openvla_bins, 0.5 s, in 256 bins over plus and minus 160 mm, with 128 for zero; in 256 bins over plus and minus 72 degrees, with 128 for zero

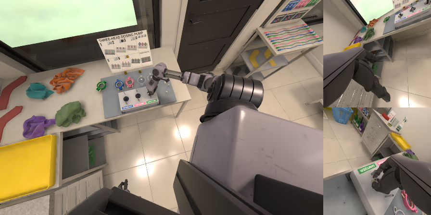R -70 -127 904, 0 32 95, -71 67 -22, 1, tips 15 35 124, 21 59 125, 5 45 65, -12 42 57, -28 39 52. L -164 459 596, 0 32 95, 78 60 -20, 96, tips 15 12 123, 26 -105 124, 5 -106 125, -16 -106 122, -40 -102 103. Base. Camera 1732, 0 -31 -95

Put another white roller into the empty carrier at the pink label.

47 137 118 128 128 128 0 128 128 128 128 128 128 128 128 128 128 128 128 128 128 128 128 128 128 128 128 128 255 128 128 128 128 128 128 128 128 128 128 128 128 128 128 128 128 128 128
